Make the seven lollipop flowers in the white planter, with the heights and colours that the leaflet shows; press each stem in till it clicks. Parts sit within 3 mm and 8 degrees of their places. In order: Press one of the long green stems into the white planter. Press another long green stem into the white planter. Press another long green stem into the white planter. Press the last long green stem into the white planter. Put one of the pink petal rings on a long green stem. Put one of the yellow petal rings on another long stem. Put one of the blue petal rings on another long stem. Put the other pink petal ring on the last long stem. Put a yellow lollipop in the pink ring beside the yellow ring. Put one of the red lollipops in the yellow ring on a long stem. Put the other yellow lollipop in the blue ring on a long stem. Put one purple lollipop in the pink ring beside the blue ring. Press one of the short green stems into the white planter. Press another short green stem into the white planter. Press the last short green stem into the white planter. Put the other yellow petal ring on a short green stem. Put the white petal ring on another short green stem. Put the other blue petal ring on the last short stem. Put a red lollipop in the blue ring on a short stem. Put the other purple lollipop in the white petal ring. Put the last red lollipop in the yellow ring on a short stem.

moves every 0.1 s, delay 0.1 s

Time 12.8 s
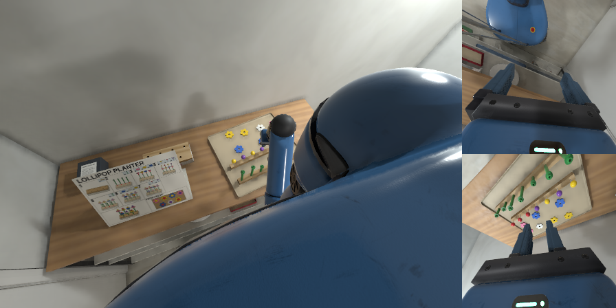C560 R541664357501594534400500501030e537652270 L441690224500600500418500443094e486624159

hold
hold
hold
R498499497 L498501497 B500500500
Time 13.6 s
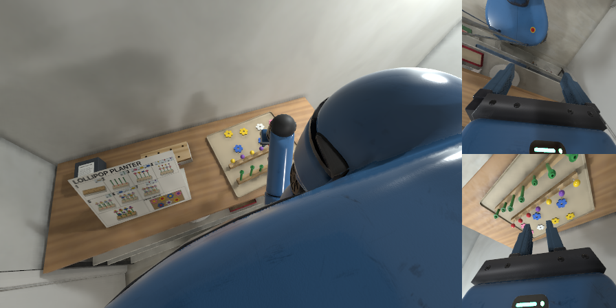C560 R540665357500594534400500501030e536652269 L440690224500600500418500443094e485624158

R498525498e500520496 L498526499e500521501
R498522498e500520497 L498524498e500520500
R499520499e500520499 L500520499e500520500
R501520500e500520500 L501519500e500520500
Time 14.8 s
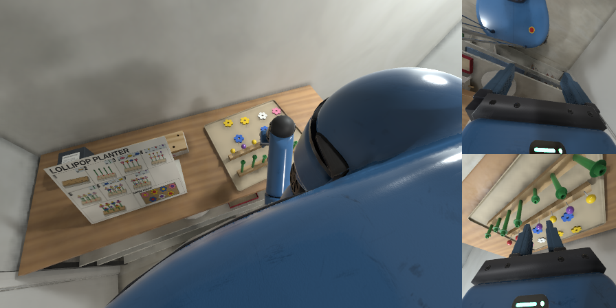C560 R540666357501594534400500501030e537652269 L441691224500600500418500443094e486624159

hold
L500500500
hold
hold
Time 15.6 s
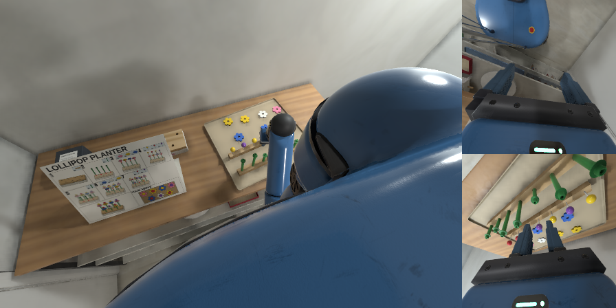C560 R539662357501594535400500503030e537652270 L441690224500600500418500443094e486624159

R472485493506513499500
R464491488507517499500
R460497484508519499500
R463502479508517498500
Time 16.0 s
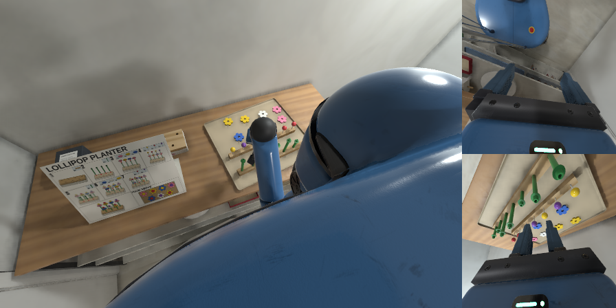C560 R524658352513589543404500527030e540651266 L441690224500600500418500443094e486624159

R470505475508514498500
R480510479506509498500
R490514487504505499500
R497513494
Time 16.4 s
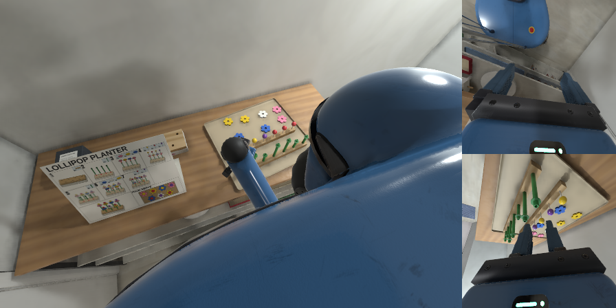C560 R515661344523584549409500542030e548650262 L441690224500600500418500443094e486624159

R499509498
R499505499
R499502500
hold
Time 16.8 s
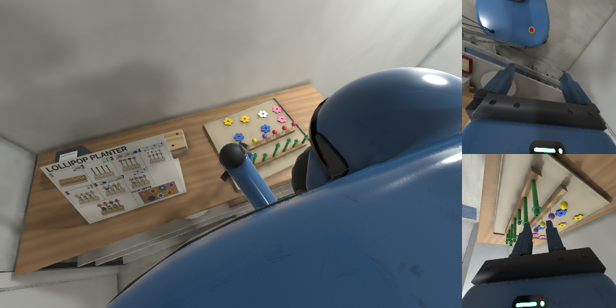C560 R514664343523584549409500542030e549650261 L441690224500600500418500443094e486624159

hold
hold
R499507499
R498514498
R498515498
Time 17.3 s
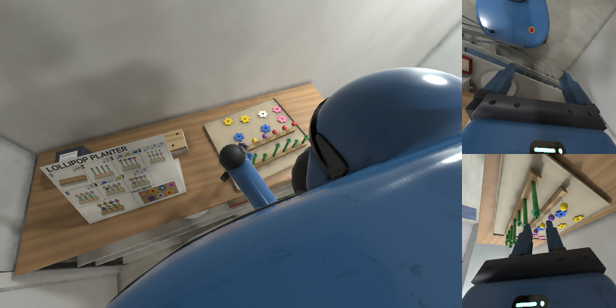C560 R514667343523584549409500542030e550650260 L441690224500600500418500443094e486624159

R499512499
R500508500
R500504500
R500502500
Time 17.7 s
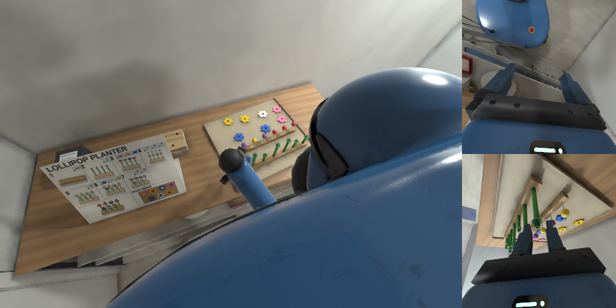C560 R514671342522584549409500542030e551649259 L441690224500600500418500443094e486624159

hold
hold
hold
R500500500500500500470
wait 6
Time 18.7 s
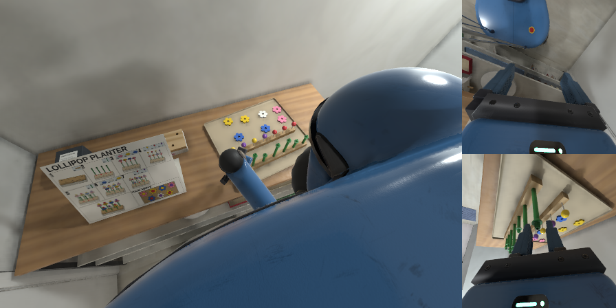C560 R514671342522584549409500542029e551649259 L441690224500600500418500443094e486624159

hold
hold
hold
R500497500
R500492500
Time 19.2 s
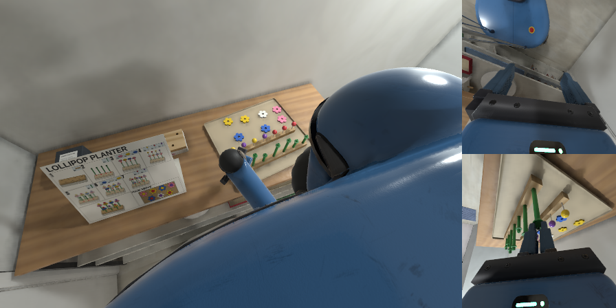C560 R514671342522584549409500542011e551649259 L441690224500600500418500443094e486624159

R500485500
R500480500
R495476502500498499500
R486473506501494499500
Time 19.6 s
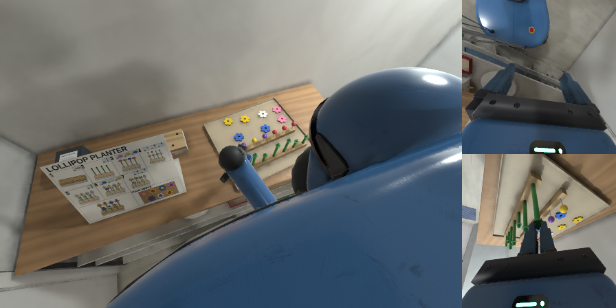C560 R513664342522584549409500542011e548650262 L441690224500600500418500443094e486624159

R472473513501487499500
R456475519502481499500
R444479523502477500500
R436483524501476500500
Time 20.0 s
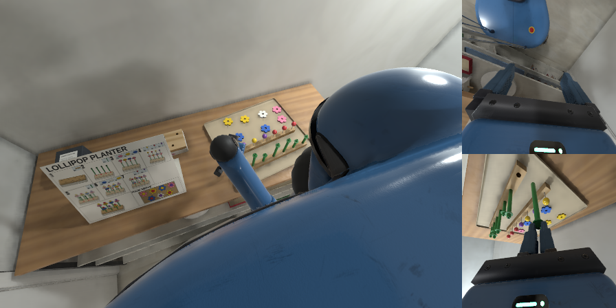C560 R502654348514583554403500525011e540652271 L441690224500600500418500443094e486624159

R433487524500476500500
R432491523500477501500
R431493522499478501500
R431493520499479501500
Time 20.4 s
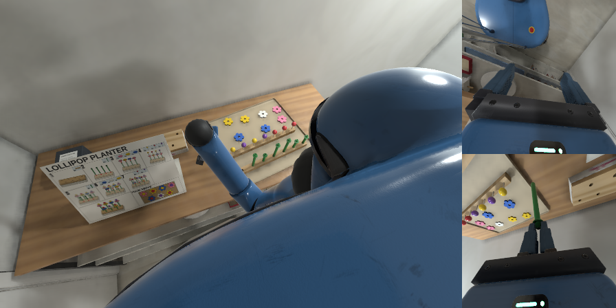C560 R469647359493583555401501486011e519649289 L441690224500600500418500443094e486624159

R431493518499479501500
R430493516499478500500
R430492514499478500500
R430491512499478501500
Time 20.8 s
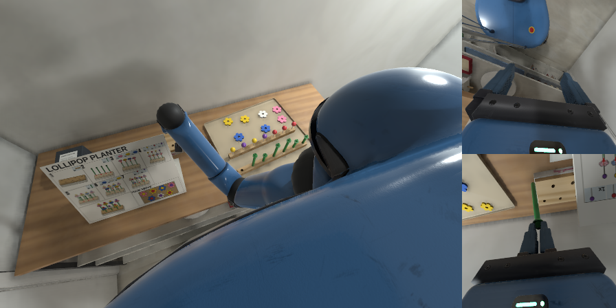C560 R439644367476584549411501455011e502640301 L441690224500600500418500443094e486624159

R430493510499478501500
R429495508500477501500
R430500507500477501500
R432506507500478501500
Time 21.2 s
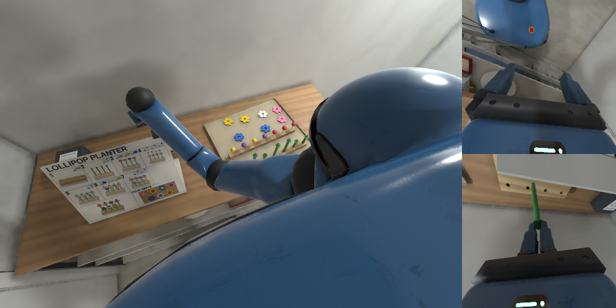C560 R408641372462584538431501428011e486627310 L441690224500600500418500443094e486624159

R439511506500480501500
R450515504500483501500
R464518503500488501500
R479519501500493501500
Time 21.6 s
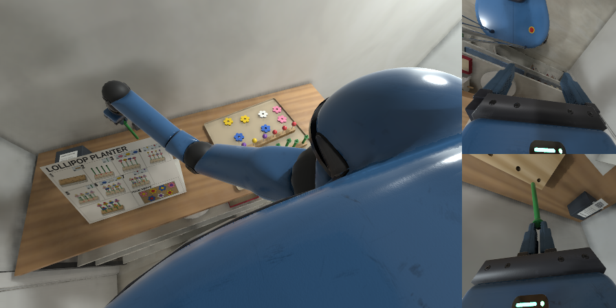C560 R383647374453584525454501411011e475613316 L441690224500600500418500443094e486624159

R491517500500496500500
R497513500
R500508500
R501506500
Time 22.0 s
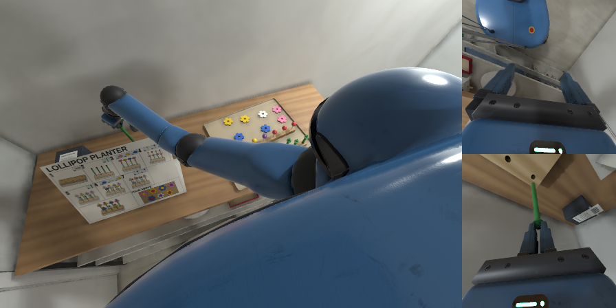C560 R379653374452584523458501409011e474610316 L441690224500600500418500443094e486624159

R501505500
hold
hold
R500500500
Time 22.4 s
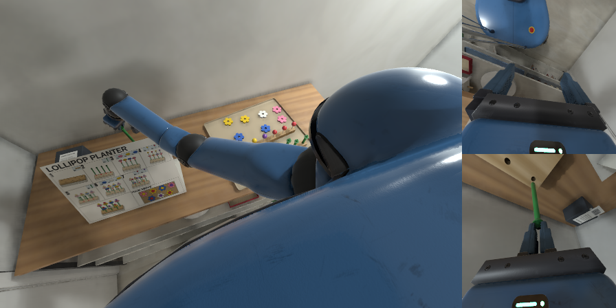C560 R379654374452584523458501409011e474611316 L441690224500600500418500443094e486624159

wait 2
R499508499
R499515498
R499513499
R500509500
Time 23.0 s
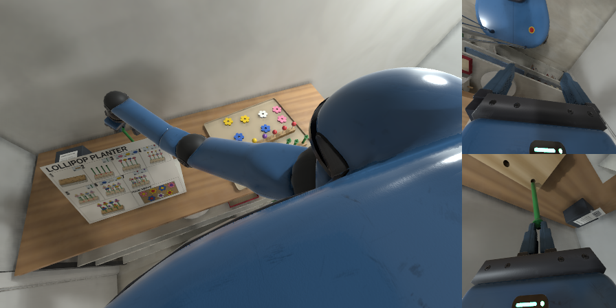C560 R379659374452585523458501409011e474611316 L441690224500600500418500443094e486624159

R501507501
R501509502
R501509502
R501512501500500500500
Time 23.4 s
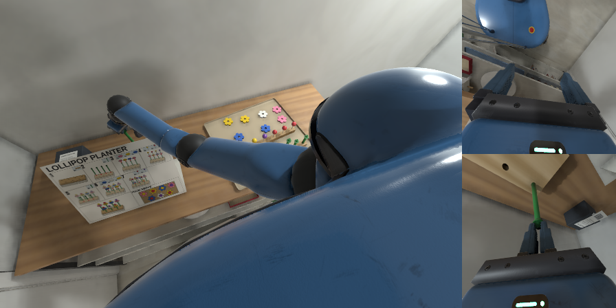C560 R378662375451584523458500409011e474610317 L441690224500600500418500443094e486624159

R501514501
R501514500
R502514500
R502511500
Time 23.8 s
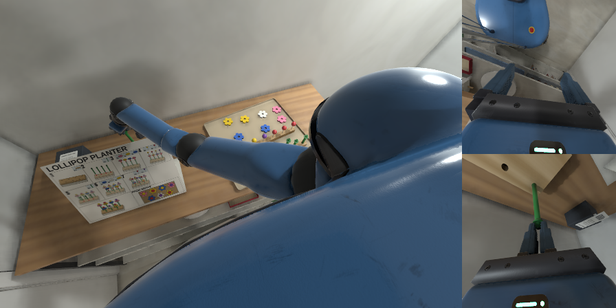C560 R378664375450583524458500409011e473610317 L440690224500600500418500443094e485624159

R501504500
R501499500
R501498500
hold
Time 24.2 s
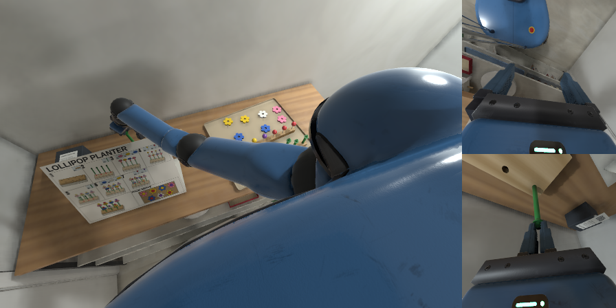C560 R379664375451584523458500409011e474611317 L441690224500600500418500443094e486624159

hold
hold
hold
R500498500500500500519
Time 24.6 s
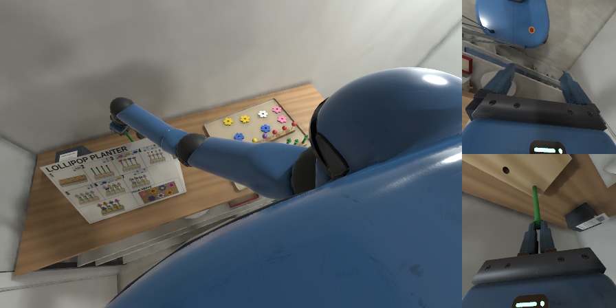C560 R379664375451584523458500409011e474611317 L441690224500600500418500443094e486624159

hold
hold
hold
hold
hold
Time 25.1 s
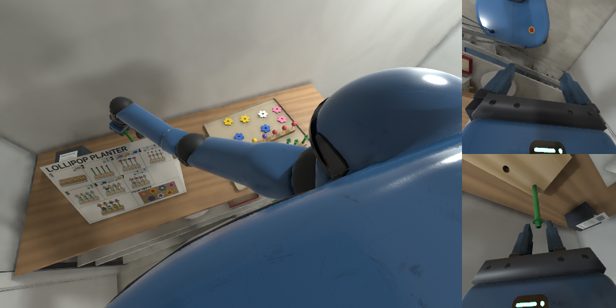C560 R379664375451584523458500409030e474610317 L441690224500600500418500443094e486624159

R500498500
R500492500
R503483500500501500500
R509475500500503500500
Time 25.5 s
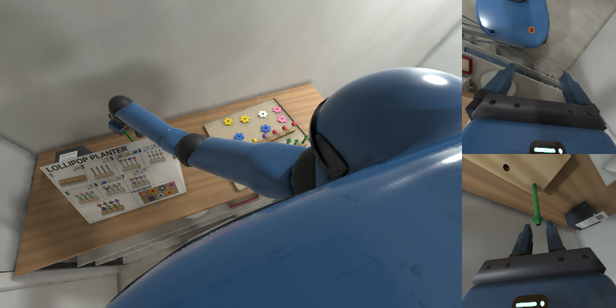C560 R379660375451584523457500410030e474611316 L441690224500600500418500443094e486624159

R522472501499507499500
R538472502499511498500
R551476502499515498500
R562483501499520498500
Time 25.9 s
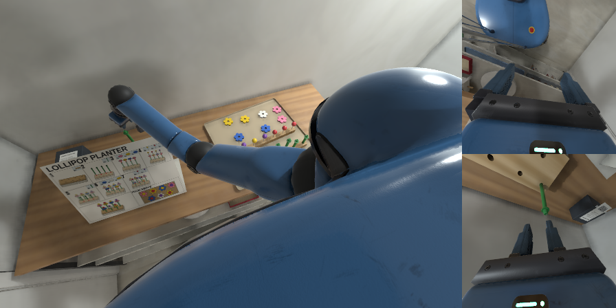C560 R394648375457585529444500417030e482621314 L441690224500600500418500443094e486624159

R569490498499523499500
R571496494499524499500
R571501491500524500500
R571506488501524500500
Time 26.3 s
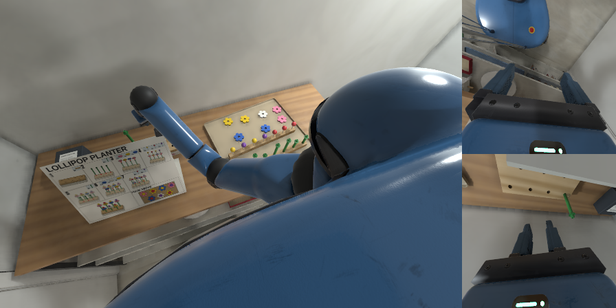C560 R424645373469586542419499441030e497636306 L441690224500600500418500443094e486624159

R571508487501524500500
R571508487501523500500
R571508486502523500500
R572507486502523499500
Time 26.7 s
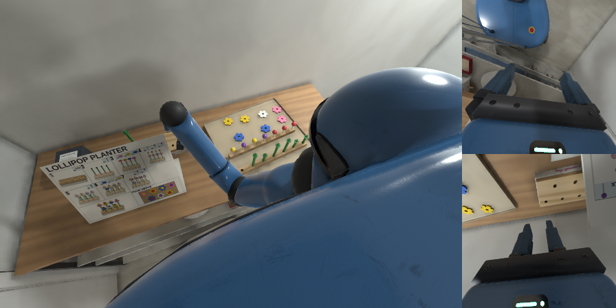C560 R455648366484584552404499472030e513646294 L441690224500600500418500443094e486624159

R572505486501523499500
R572504486501523499500
R572505486501524499500
R572506485500524499500
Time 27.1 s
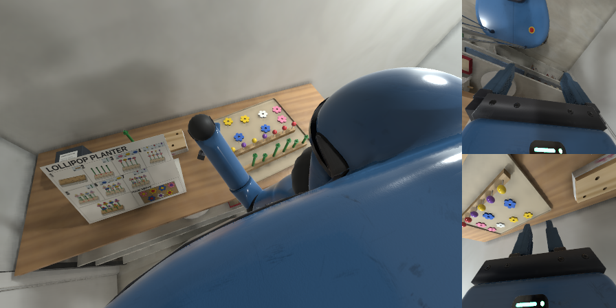C560 R486650360503583555400500506030e529651283 L441690224500600500418500443094e486624159

R571507484500524499500
R569509483500526500500
R564512484499525500500
R553516486499521499500
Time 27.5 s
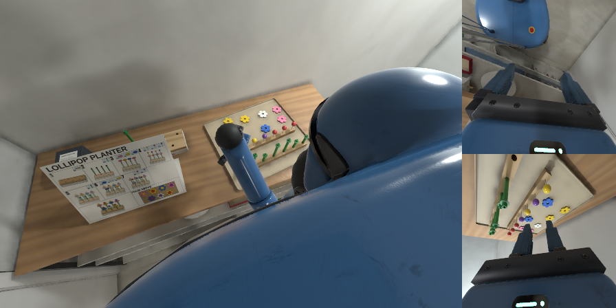C560 R516654353522584550409499541030e540652270 L441690224500600500418500443094e486624159

R540519489499517499500
R525520492499511500500
R512517496499506500500
R505511499
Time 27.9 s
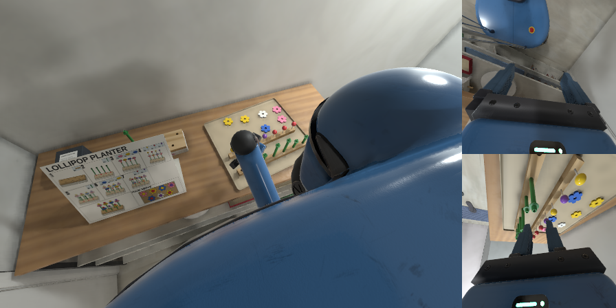C560 R527661349530585544417499556030e543651263 L441690224500600500418500443094e486624159

R502507500
R500503500
R500501500
hold
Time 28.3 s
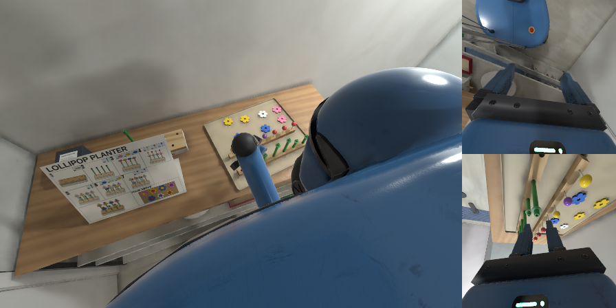C560 R528664349531585544418500557030e544650261 L441690224500600500418500443094e486624159

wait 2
R499506499
R498513499
R498514499
R500512499
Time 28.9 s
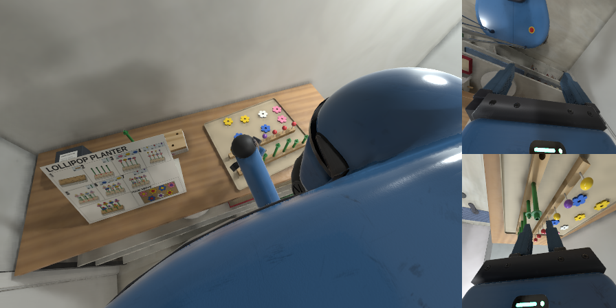C560 R528668349531585544418500557030e546650259 L441690224500600500418500443094e486624159

R500508500
R500505500
hold
hold
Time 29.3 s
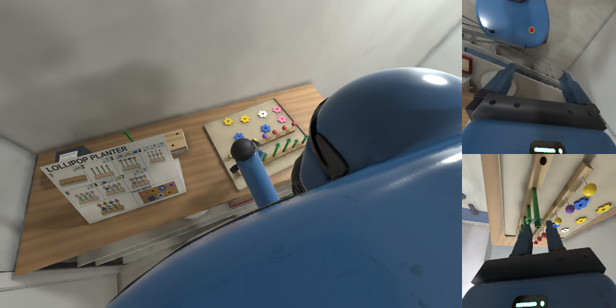C560 R528671349531584544418500557030e546650258 L441690224500600500418500443094e486624159

hold
R500500500500500500470
hold
hold
hold
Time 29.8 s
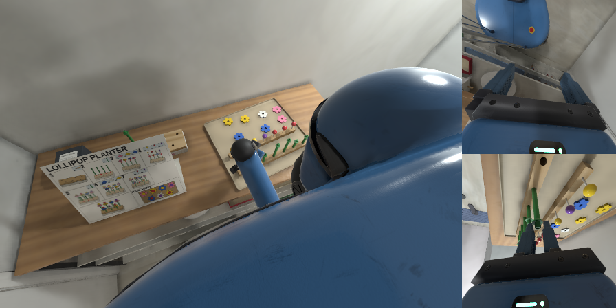C560 R528671349531584544418500557011e546650258 L441690224500600500418500443094e486624159

hold
hold
R500497500
R500492500
R500485500
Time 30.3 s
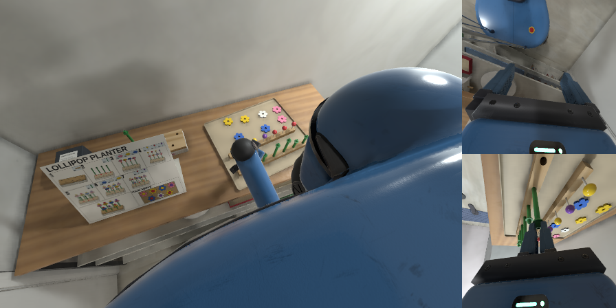C560 R528669349531584544418500557010e546650258 L441690224500600500418500443094e486624159

R500480500
R496476501500498500500
R488473504501494499500
R476473508501488499500
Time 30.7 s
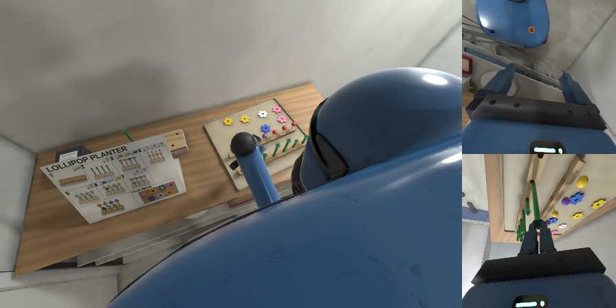C560 R525659350529584546416500554010e543651264 L441690224500600500418500443094e486624159

R464477511501483499500
R454482513500479500500
R447485514500476500500
R442487514500474500500
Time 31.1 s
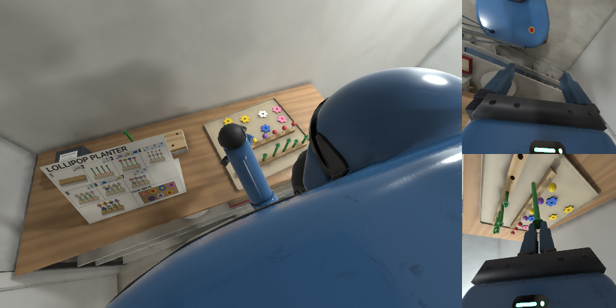C560 R506651355515583553403501526010e536652275 L441690224500600500418500443094e486624159

R438489514499474501500
R435490514498475501500
R433490514498475501500
R433490514498474501500
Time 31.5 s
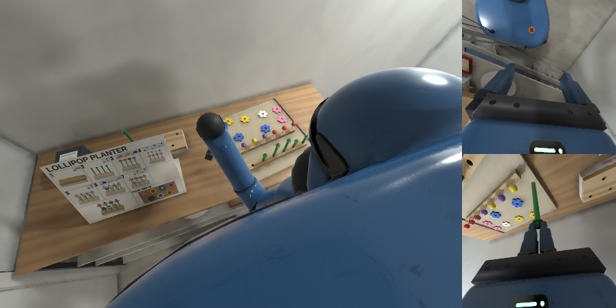C560 R478646361494585553401501488010e524650288 L441690224500600500418500443094e486624159

R433491514498474500500
R434492514499475500500
R436492514500475501500
R438494515500474501500
